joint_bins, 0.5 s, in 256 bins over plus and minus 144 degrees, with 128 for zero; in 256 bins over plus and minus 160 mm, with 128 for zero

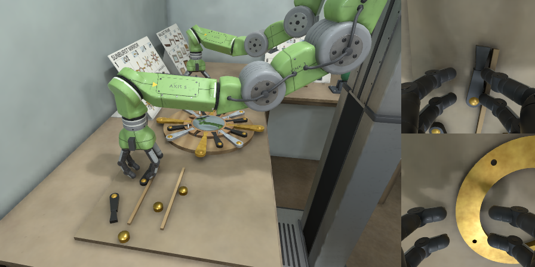R joints 23 10 37 51 140 119 -82, 526 -385 852, 0 0 -100, -95 -31 0, 45, tips 19 -31 131, 18 30 131, -18 31 130, -18 -31 130. L joints 9 8 38 50 40 -118 36, 553 276 845, 0 0 -100, -99 -10 0, 29, tips 19 23 146, 18 -23 147, -18 -23 146, -18 22 146. Torso joints 774. Base. Camera 290 786 1304, 15 -84 -52, -98 -18 0

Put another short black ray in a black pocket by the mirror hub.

128 128 128 128 128 128 128 91 128 128 128 128 128 128 128 128 128 128 128 128 128 131 126 126 127 129 127 60 128 128 128 128 128 128 128 128 128 128 128 128 128 128 128 128
